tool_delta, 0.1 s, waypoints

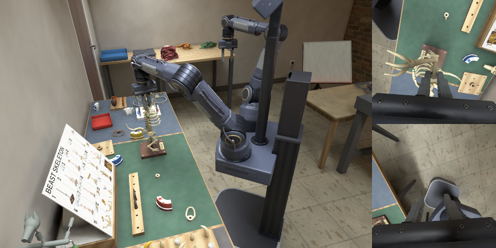R 239 454 1539, 0 100 1, 100 0 1, 40. L -219 540 1099, 0 100 0, -90 0 -44, 13. Base. Camera 849, -2 51 86, 100 5 0

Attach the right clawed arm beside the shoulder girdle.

R500500500500499500500 L501501508503501498487 B500501500
